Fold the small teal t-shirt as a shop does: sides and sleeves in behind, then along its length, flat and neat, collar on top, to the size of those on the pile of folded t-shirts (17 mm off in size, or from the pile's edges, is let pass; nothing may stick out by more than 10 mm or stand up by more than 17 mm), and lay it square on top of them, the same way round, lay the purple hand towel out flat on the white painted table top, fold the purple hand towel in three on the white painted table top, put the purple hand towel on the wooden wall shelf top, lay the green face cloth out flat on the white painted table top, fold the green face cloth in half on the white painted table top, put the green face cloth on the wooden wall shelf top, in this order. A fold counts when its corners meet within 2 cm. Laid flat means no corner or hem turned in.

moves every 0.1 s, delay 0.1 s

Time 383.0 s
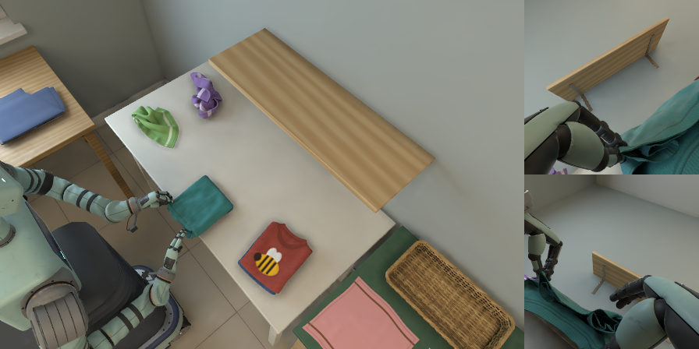C559 R425817364534539586528409531076t512495605i518584606m503583605e361795269 L411813402576562521449576461000t511466605i519459605m503463604e298789409

R502503506503511495500e491499521
R502501504503508496500e495499516
R501500501502504498500e498500509
hold
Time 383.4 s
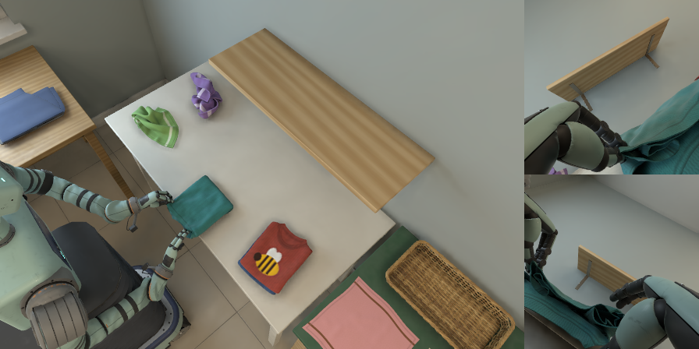C559 R426819366548532582526406521076t512495605i518584606m503583605e358794276 L411813402576562521449576461000t511466605i519459605m503463604e298789409

R500499499
hold
Rt500498500i500501500m500502500
R501498500 L499499500
R504498501i500501500e506502498 L499499501
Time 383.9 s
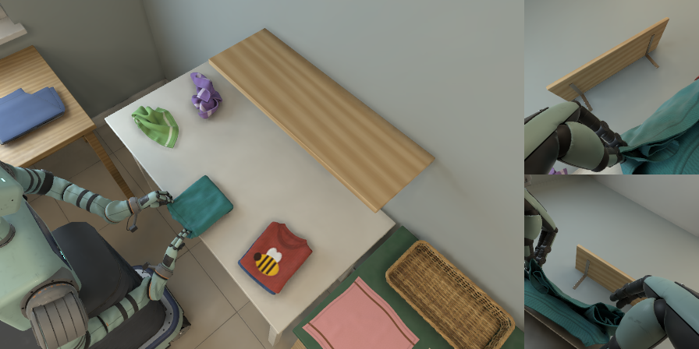C559 R426819366548532582526406521079t512494604i518585605m503585605e359794276 L411813402576562521449576461000t511466605i519459605m503463604e298789409

R506498502e509503498 L498499501
R507498503499501500500e509503499 L498499502
R508498504e510502500 L498499502
R507498503e510502501 L498499502
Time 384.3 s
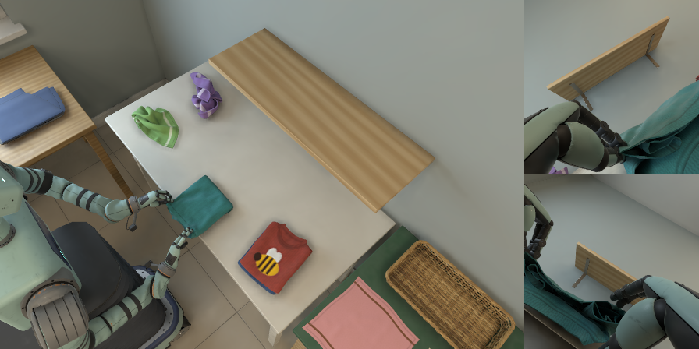C559 R430819368549533581526406522080t512493604i518586605m503585605e363796276 L410813403576562521449576461000t511466605i519459605m503463604e297788410

R506498502e509502500 L498499501
R504498502 L498499500
R502498501 L499499500
hold
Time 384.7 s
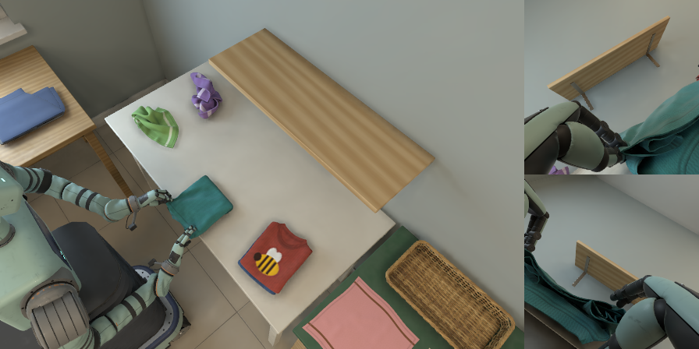C559 R432819369549533581526406522080t512493604i518586605m503585605e366796276 L410813404576562521449576461000t511466605i519459605m503463604e296788410

hold
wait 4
Re512502490
Re522503482
Re526502482
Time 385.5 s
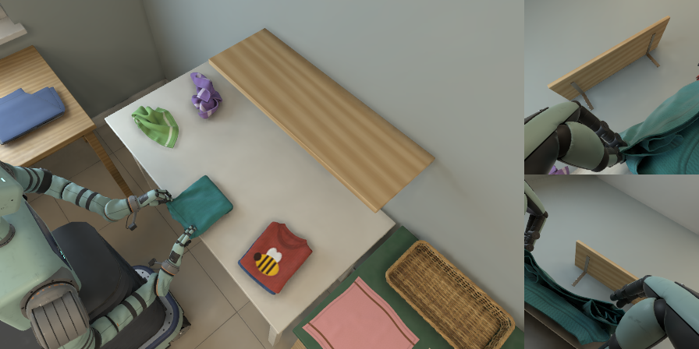C559 R432818369549533581526406522080t512493604i518586605m503585605e370797272 L410813404576562521449576461000t511466605i519459605m503463604e296788410

Re527501483
Re529500485
Re531499487
Re533497488
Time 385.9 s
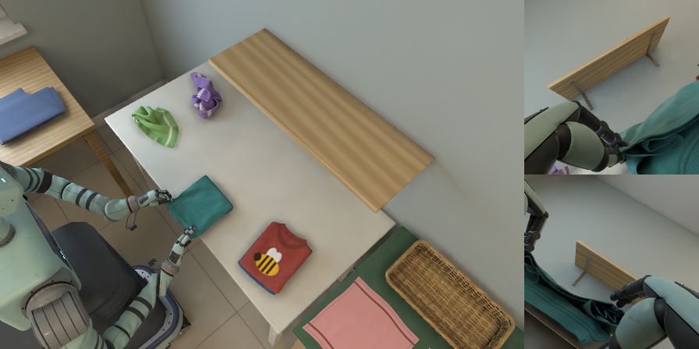C559 R432819369549533581526406522080t512493604i518586605m503585605e383797265 L410813404576562521449576461000t511466605i519459605m503463604e296788410

Re535496491
R501499498501499498500e529496495
R502500497502499496500e517498500
R502502496504500495500
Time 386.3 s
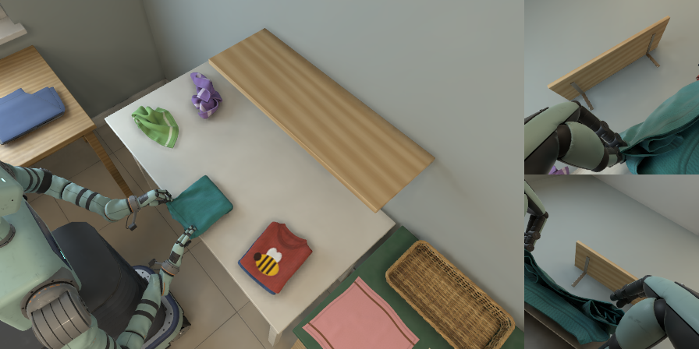C559 R432819369549531581524405521080t512493604i518586605m503585605e395795263 L410813404576562521449576461000t511466605i519459605m503463604e296788410

R503504496507500493500
R503506498508499491500
R501508500507499491500
R501508502505500493500
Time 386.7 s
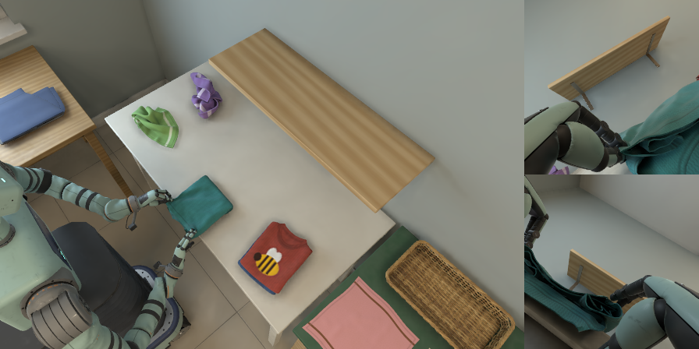C559 R434821367551517584513402512080t512493604i518586605m503585605e398796270 L410813404576562521449576461000t511466605i519459605m503463604e296788410

R500507504503500496500
R498507505502500498500
R496506506
R496504505
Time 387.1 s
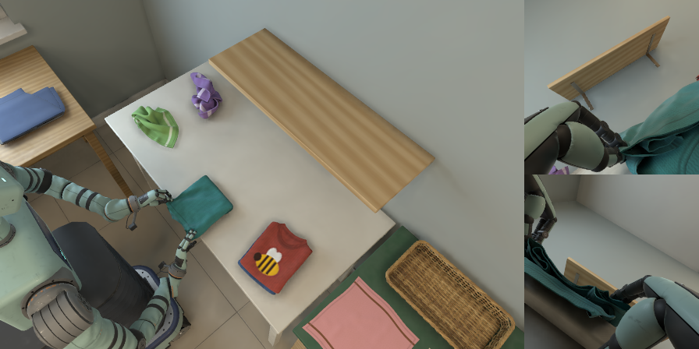C559 R434824369552509585507400506080t512493604i518586605m503585605e399797277 L410813404576562521449576461000t511466605i519459605m503463604e296788410

R496502504
R498501502
hold
hold
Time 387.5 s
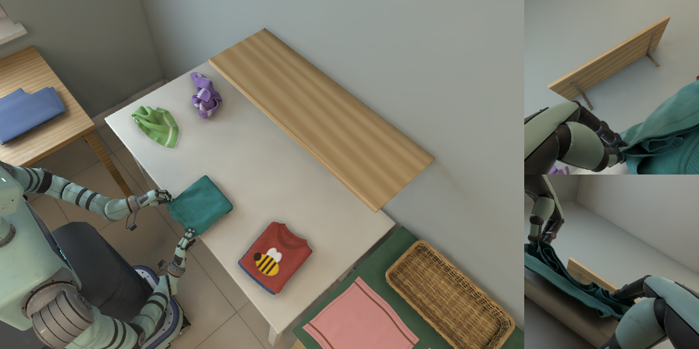C559 R432826371552510585507400507080t512493604i518586605m503585605e398797279 L410813404576562521449576461000t511466605i519459605m503463604e296788410

R499498500i500501500m500499500
R499497500t500505500i500497500m500495500
R500496500i500497500
R500496500i500498500m500495500
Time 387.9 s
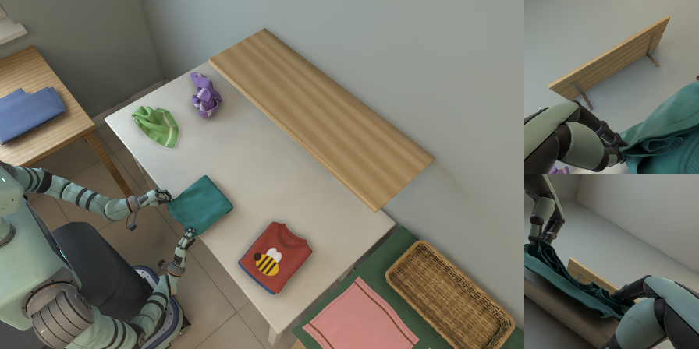C559 R432825371552510585508401507072t513497605i518581607m503582605e398797278 L410813404576562521449576461000t511466605i519459605m503463604e296788410

R500496499t500504500i500501499m500495500
R500496499t500505500i500503498m500495500
R500496500i500505498m500495500
R500495500t500504500i500508498m500495500
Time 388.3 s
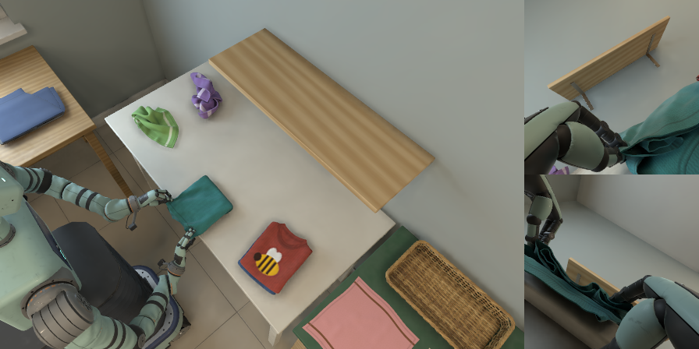C559 R433824371552510585508401507064t513502605i517580607m503577605e398797278 L410813404576562521449576461000t511466605i519459605m503463604e296788410

R500495499t500504500m500495500
R499496499t500504500m500495500
R499496500t500504500m500495500
R500496500t500504500m500495500
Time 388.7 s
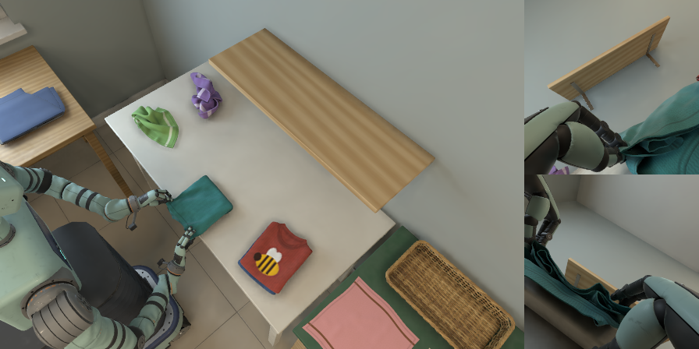C559 R433823372552510585508401507061t513506605i518587605m503571605e398797276 L410813404576562521449576461000t511466605i519459605m503463604e296788410

R500496500t500504500m500495500
R500496500t500504500m500495500
R500495500t500504500m500495500
R500495500t500504500m500495500
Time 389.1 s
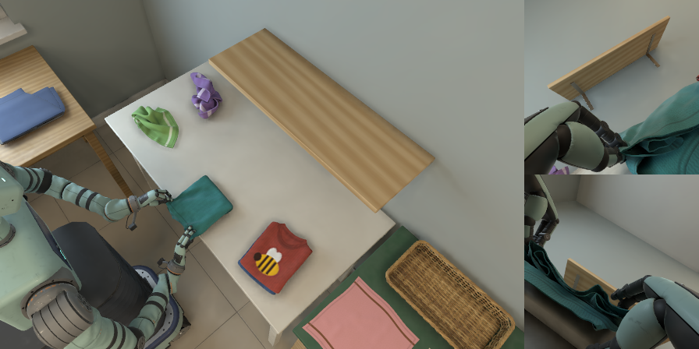C559 R433821372552510585508401507053t513511605i518587605m503566605e398797276 L410813404576562521449576461000t511466605i519459605m503463604e296788410

R500496499m500495500
R500496499t500503500m500495500
R499495500t500503500m500495500
R499495500t500503500m500495500
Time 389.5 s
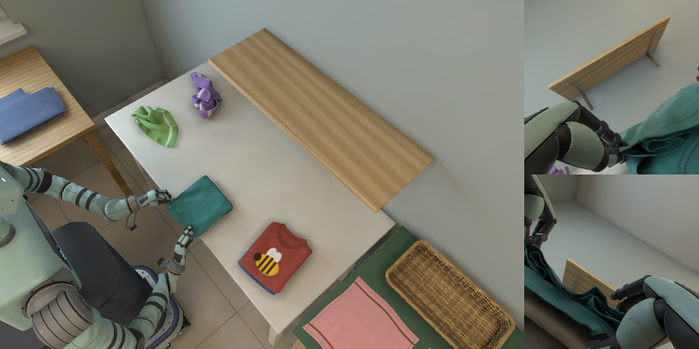C559 R433820372552510585508401507047t513514605i518587605m503560605e398797275 L410813404576562521449576461000t511466605i519459605m503463604e296788410

R500496500t500503500m500495500
R500496499t500503500m500495500
R500496499t500503500m500494500
R500496500t500503500m500494500
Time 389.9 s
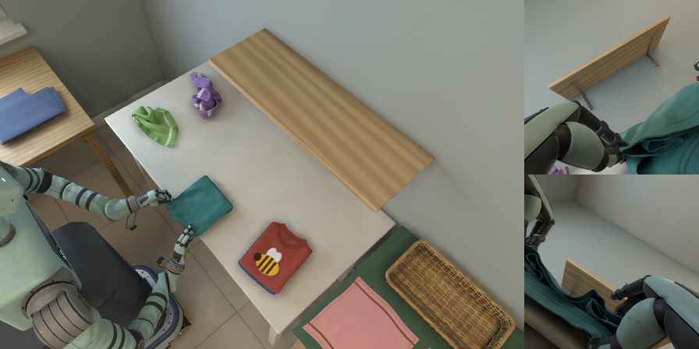C559 R433819372552510585508401507041t513517605i518587605m503554606e398797274 L410813404576562521449576461000t511466605i519459605m503463604e296788410

R500496500t500503500m500494500
R500496499t500503500m500494500
R500496499t500504500m500494499
R500496500m500493499
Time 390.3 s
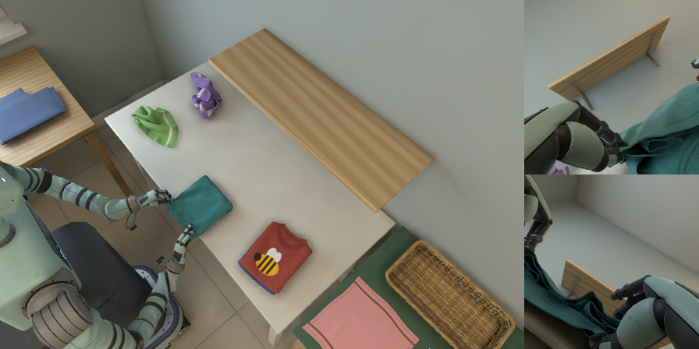C559 R433818372552510585508401507035t513521605i518587605m503548606e398797273 L410813404576562521449576461000t511466605i519459605m503463604e296788410

R500496500t500504500m500493499
Rt500504500
R499498499m500494500
Rt500504500m500494499
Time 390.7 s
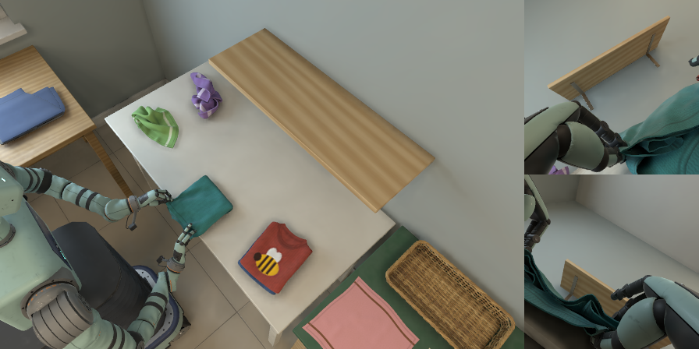C559 R433817372552510585508401507029t513524605i518587605m503544607e398796273 L410813404576562521449576461000t511466605i519459605m503463604e296788410

Rt500505500
Rt500506499m501496498
Rt500507499
Rt500507499
Rt500503499
Rt500508497i500496501m500493496
Rt501514495i500491502m501490495
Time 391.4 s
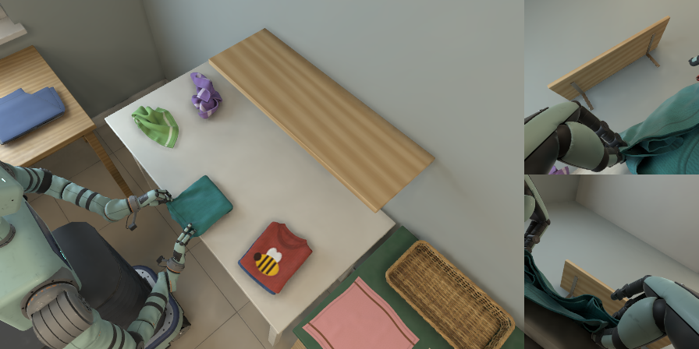C559 R433817372552510585507401507026t513526605i518586605m503544607e398796273 L410813404576562521449576461000t511466605i519459605m503463604e296788410

Rt501517494i501504499m501490495
Ri501498500
Ri501491502
Ri502491502
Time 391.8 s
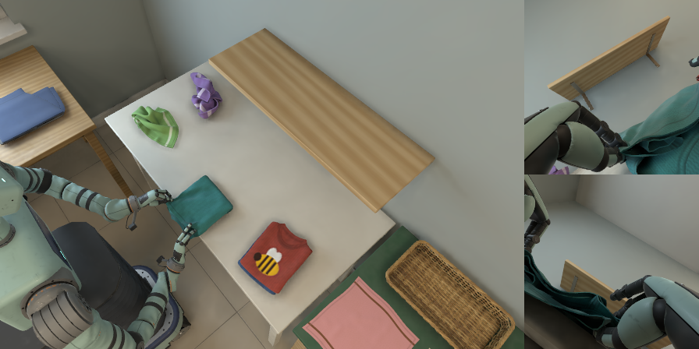C559 R433817372552510585507401507020t514530604i518580607m503545608e398796273 L410813404576562521449576461000t511466605i519459605m503463604e296788410

Ri502491501
Ri501491501
Ri500491501
Ri499491500
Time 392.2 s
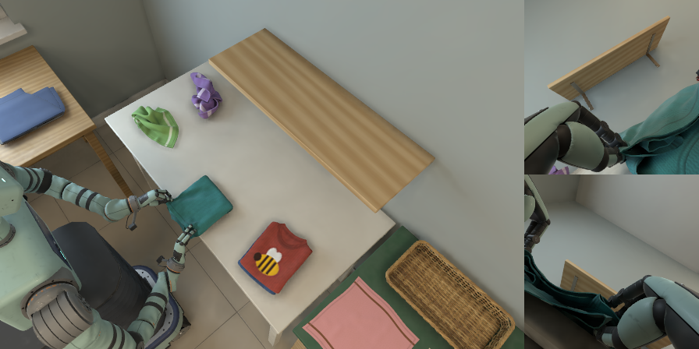C559 R433817372552510585507401507013t515531604i520567609m503545608e398796273 L410813404576562521449576461000t511466605i519459605m503463604e296788410

Ri499491500
Ri499491499
Ri499491499
hold
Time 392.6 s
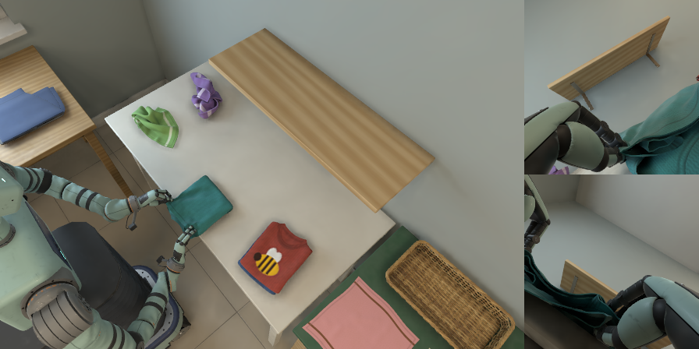C559 R433817372552510585507401507007t515531604i519556608m503545608e398796273 L410813404576562521449576461000t511466605i519459605m503463604e296788410

Ri499494499
Ri500496499
hold
Ri500497499
Rt498498501i499488498m500495498
Ri499487497 L500498500t503488495i498506497m501500499
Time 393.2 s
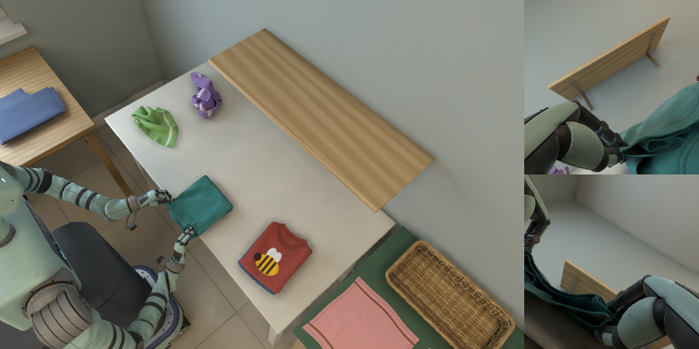C559 R433817372552510585507401507006t515530604i518552607m503545608e398796273 L410813404576562521449576461000t511466605i519459605m503463604e296788410

Rm500495497 L500497500t502501499i499494501m501490501
Rt499503499m501494497 L500497500t502509500i499489500m500485501
Rt500511497i499493498m501493497 L500497500t502512501i499484501m500489501
Rt501518495i499490496m501491496 L501497500t501511500i499488499m500491500
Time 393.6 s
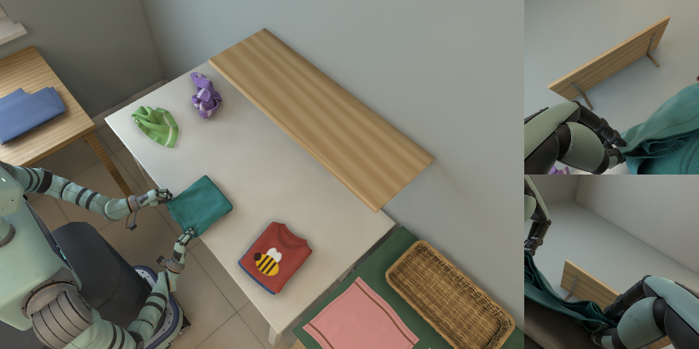C559 R433817372552510585508401507006t513525605i518544606m503543607e398796273 L410813404576562521449576461005t512469604i518453605m503452605e296788410

Rt501522493i499487495m501490495 Lt500505500i499495500
Lt500501500
Ri498488495m501489495
Rt501522492 Li500501500
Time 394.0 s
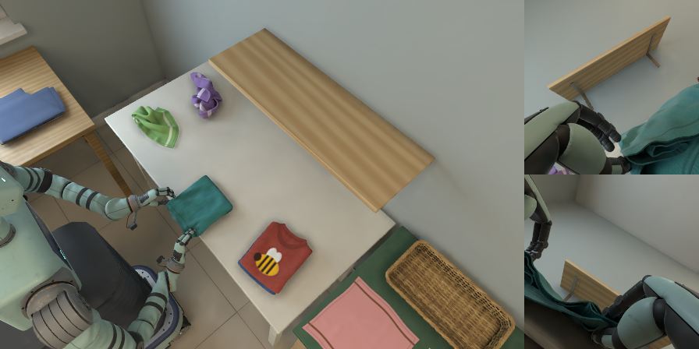C559 R433817372552510585508401507004t514526605i521541605m504543607e398796273 L410812404576562521449576461019t513477604i517444605m503446605e297788410

hold
R499499500i494490495
Ri494490496
hold
Ri499487495
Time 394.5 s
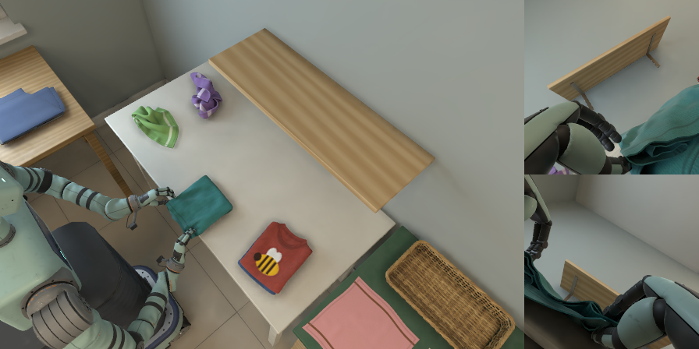C559 R433817372552510585508401507004t513526605i517543606m506543608e398797273 L410812404576562521449576461019t513476605i517445605m503446605e297788410

hold
hold
hold
hold
L496498502
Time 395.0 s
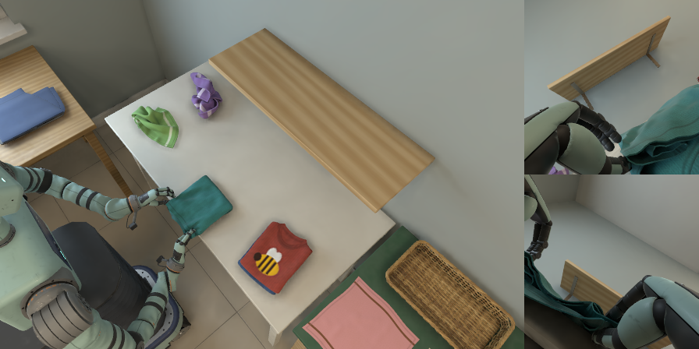C559 R433817372552510585507401507004t513526605i514542605m506543608e398797273 L410812404576562521449576461019t513476605i517445605m503446605e297788410

L492498505
L488499504
L486499501
L487499497
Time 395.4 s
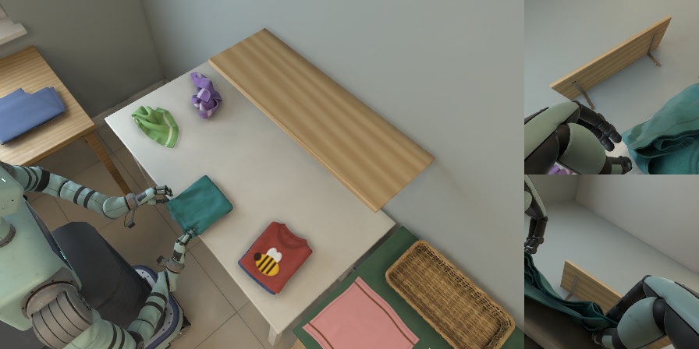C559 R433817372552510585507401507004t513526605i514542605m506543608e398796273 L407812406576562521449576461019t513476605i517445605m503446605e292787411

L489498495
L494498496
hold
hold
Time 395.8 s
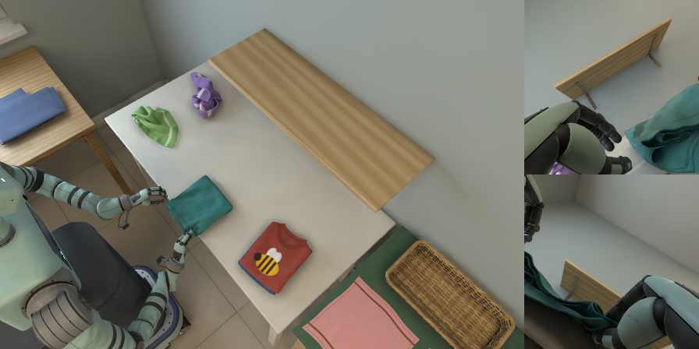C559 R433817372552510585507401507004t513526605i514542605m506543608e398796273 L403812405576562521449576461019t513476605i517445605m503446605e290786410

hold
hold
L498500498501500498500t500505500i500495500m500494500
L496501496502500497500t500511500i500489500m500489500
L496502494504499495500t500516500i500485500m500484500
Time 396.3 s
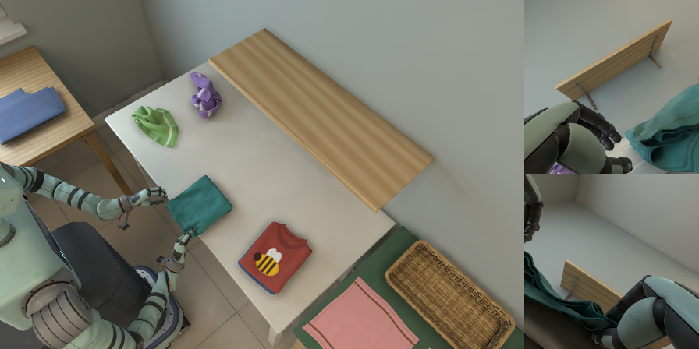C559 R433817372552510585508401507004t513526605i514542605m506543608e398797273 L402813404577560522450578462027t513480605i517441606m503441605e289787410

L495503492505498493500t500518500i500483500m500482500
L495503491505498493500t500518500i500483500m500483500
L497503491505498493500
L498505491506499492500
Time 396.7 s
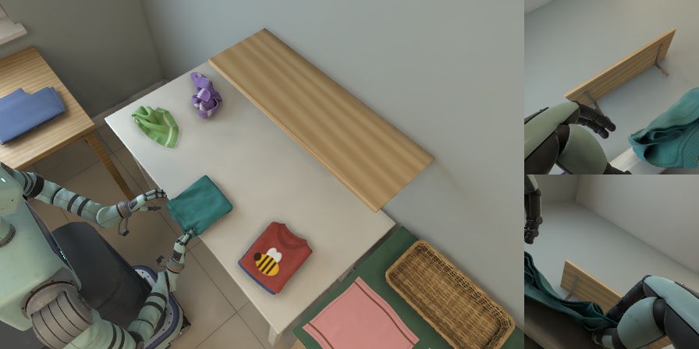C559 R433817372552510585507401507004t513526605i514542605m506543608e398796273 L401814401582550528460585467068t512501605i517420606m503421605e290789405

L499506491507500491500
L500506491508500491500
L500506491508500491500
L501506491508500490500
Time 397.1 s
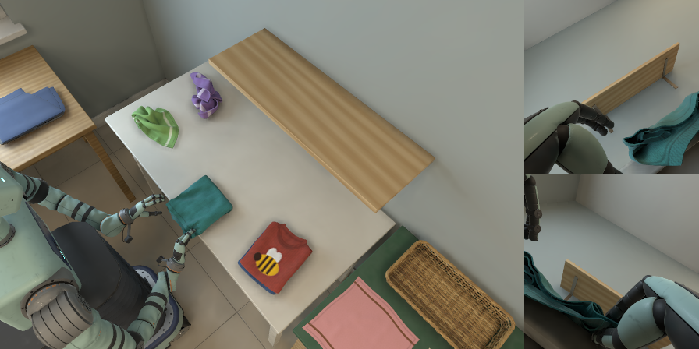C559 R433817372552510585508401507004t513526605i514542605m506543608e398797273 L401817397588534534472593477072t512503605i517419606m503419605e294792401

L502505492507500491500
L503504494506500493500
L503502495504500495500
L505501497502500497500
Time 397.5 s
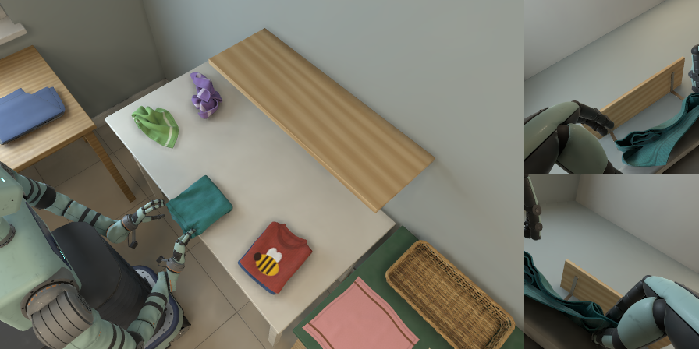C559 R433817372552510585508401507004t513526605i514542605m506543608e398797273 L402819395591520536484598486072t512503605i517419606m503419605e300794397

L507500500
L509499502
L509499503
L508499503
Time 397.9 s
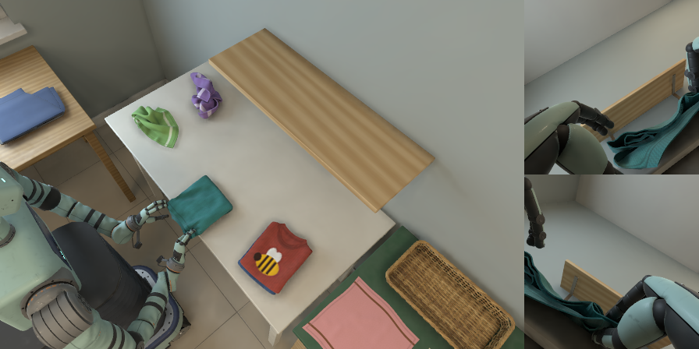C559 R433817372552510585508401507004t513526605i514542605m506543608e398796273 L406819395591519536485598487072t512503605i517419606m503419605e304795396

L506498503
hold
L500499500
hold
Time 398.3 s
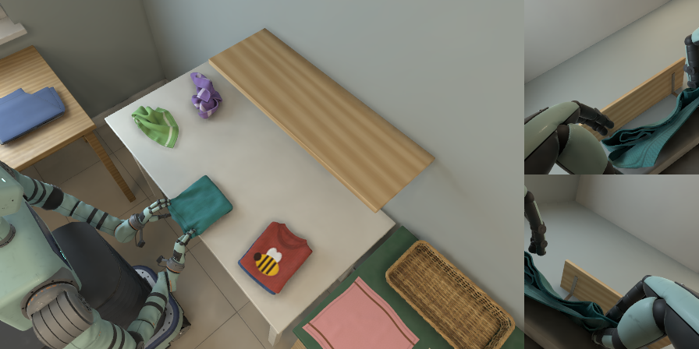C559 R433817372552510585508401507004t513526605i514542605m506543608e398797273 L408819396591519536485598487072t512503605i517419606m503419605e305795397

hold
L500499500t500499500i500501500m500503500
L501500500500500501500t500496500i500504500m500505500
L502500500
L502500500t500497500i500503500m500505500
L501500501t500497500i500503500m500505500
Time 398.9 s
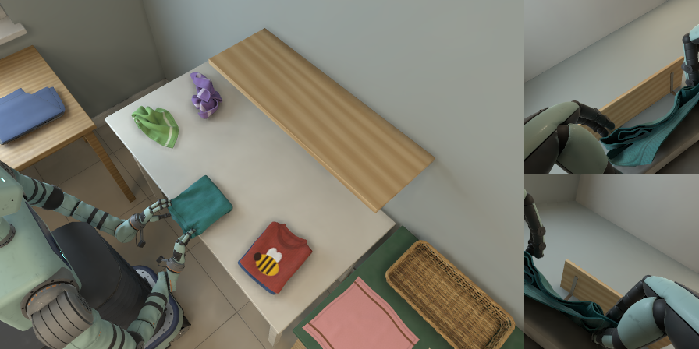C559 R433817372552510585508401507004t513526605i514542605m506543608e398797273 L409820396591520536484598487065t513500605i517422606m503423605e306795396

L501500501t500497500i500503500m500505500
L501499500i500503500m500505500
L501498500t500497500i500503500m500505500
L501497500i500503500m500505500
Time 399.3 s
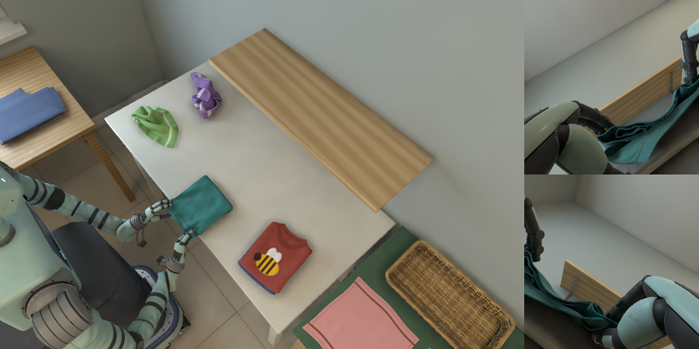C559 R433817372552510585508401507004t513526605i514542605m506543608e398797273 L410820397591520536484598487057t513497605i517426606m503429605e307795396

L501497501t500497500i500503500m500505500
L501497501t500497500i500503500m500505500
Li500503500m500505500
L500497500t500497500i500504500m500505500
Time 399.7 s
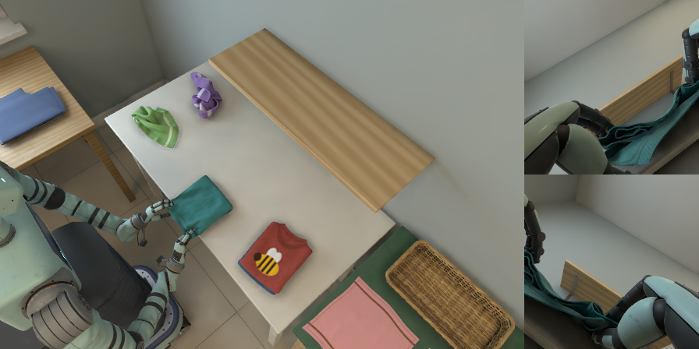C559 R433817372552510585508401507004t513526605i514542605m506543608e398796273 L410819397591520536484598487049t513494605i517429606m503435605e307794397

L500497501t500497500i500504500m500505500
L501497501t500497500i500504500m500505500
L501497500t500497500i500505500m500505500
L500497500t500496500i500505500m500505500
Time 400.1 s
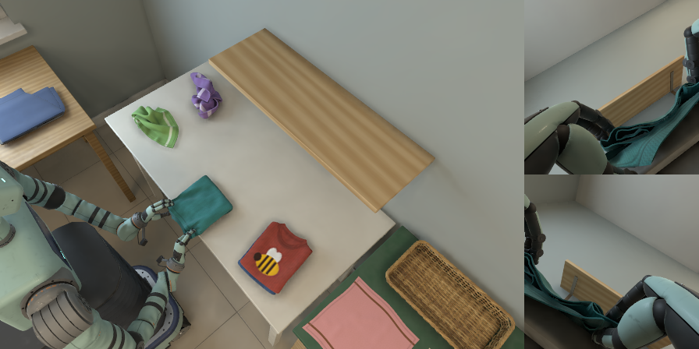C559 R433817372552510585508401507004t513526605i514542605m506543608e398797273 L411819398591520536484598487041t513491605i517434606m503441605e307794397

L500497500t500496500i500506500m500505500
L501497500t500495500i501506500m500505500
L501497501t500495500i501506500m500505500
Lt500494500i500507500m500505500
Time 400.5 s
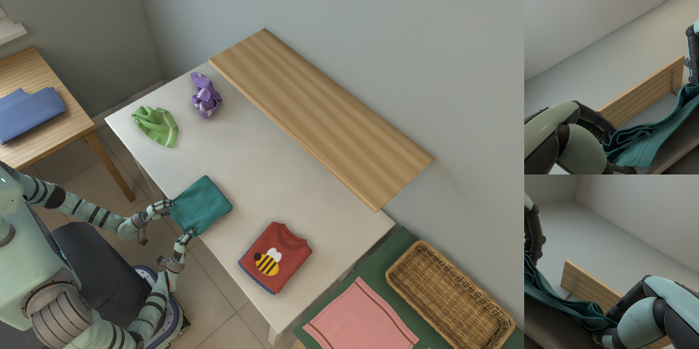C559 R433817372552510585508401507004t513526605i514542605m506543608e398797273 L411818398591520536484598487030t513486605i518441606m503447605e307794398

L499498500t500494500i500507500m500505500
L499497499t500494500i500507500m500505500
L499497499t500493500i500507500m500506500
L499497499t500493500i500507500m500506500
